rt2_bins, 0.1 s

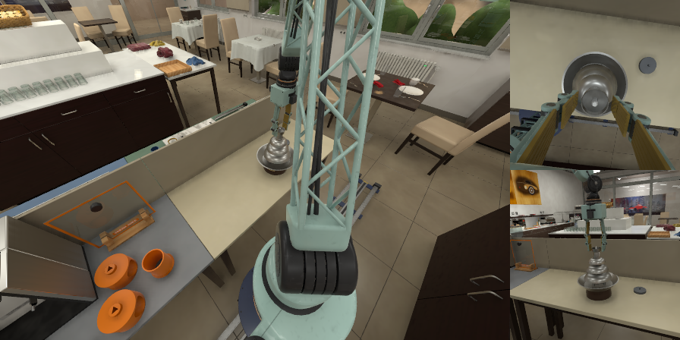R 513 -488 1072, 0 0 -100, 0 -100 0, 73. Camera 37 156 1634, 48 -45 -76, -69 -73 0

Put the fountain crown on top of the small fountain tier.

0 128 128 133 128 128 128 149
